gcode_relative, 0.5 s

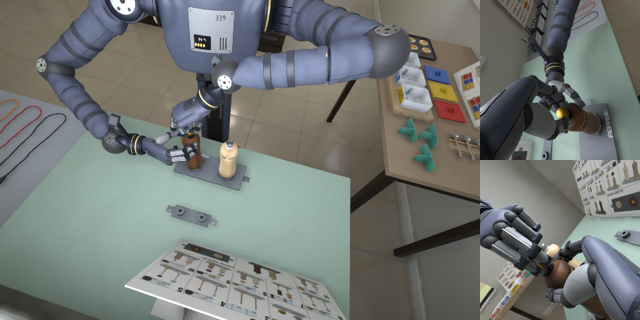R 348 -56 150, -50 87 0, 87 50 1, 47, tips 15 14 124, 23 75 125, 7 75 125, -10 43 56, -22 41 51. L 344 -53 186, 0 1 -100, -12 99 1, 11, tips 16 -33 124, 24 -60 125, 6 -59 124, -10 -41 57, -21 -41 52. Base. Camera 788 42 711, -55 8 -83, 1 100 9

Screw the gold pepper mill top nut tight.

T1 G91 G1 X0.0 Y0.0 Z0.0 A0.0 B0.0 C0.0 S31.6
T2 G91 G1 X0.5 Y-0.7 Z0.2 A-0.2 B0.2 C-40.3 S0.0
T2 M100 (ring) -0.9 -1.4 -1.6
T2 M100 (little) -0.6 -1.6 -1.7
